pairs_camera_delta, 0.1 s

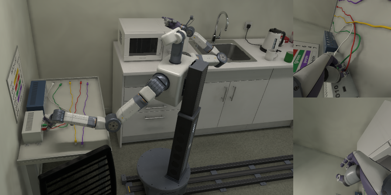R 138 -611 2161, -84 -19 -50, -38 -46 80, 14, tips 15 26 125, 16 67 125, 6 44 75, -10 40 66, -21 39 59. L -639 200 1803, -58 73 36, 22 57 -79, 0, tips 19 -40 125, 18 -55 126, 6 -45 63, -10 -42 56, -22 -41 51. Base. Camera 1303, 8 -82 -57

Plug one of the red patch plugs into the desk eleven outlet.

R: position x=-3 y=+0 z=-1 rotation rx=+0.0 ry=+0.1 rz=-0.1 grip=-1 thumb thumb_x=+0 thumb_y=+0 thumb_z=+0 index index_x=+0 index_y=+0 index_z=+0 ring ring_x=+0 ring_y=+0 ring_z=+0 little little_x=+0 little_y=+0 little_z=+0 | L: position x=+4 y=-2 z=-1 rotation rx=-0.1 ry=-0.8 rz=+0.4 thumb thumb_x=-2 thumb_y=-25 thumb_z=-11 index index_x=+3 index_y=+24 index_z=-11 middle middle_x=+0 middle_y=+0 middle_z=+0 ring ring_x=+0 ring_y=+0 ring_z=+0 little little_x=+0 little_y=+0 little_z=+0 | base forward=+0 left=+0 turn_left=+0.0
